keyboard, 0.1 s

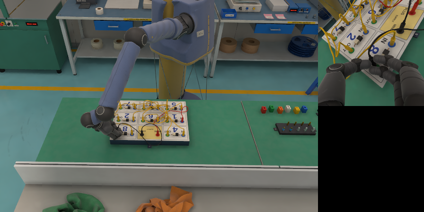R -226 1123 994, 40 78 47, 52 24 -82, 0, tips 0 -10 159, 15 14 161, -15 6 157. Base. Camera 1194, 1 68 73, 100 -2 0

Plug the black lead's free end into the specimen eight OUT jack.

> f2 s2
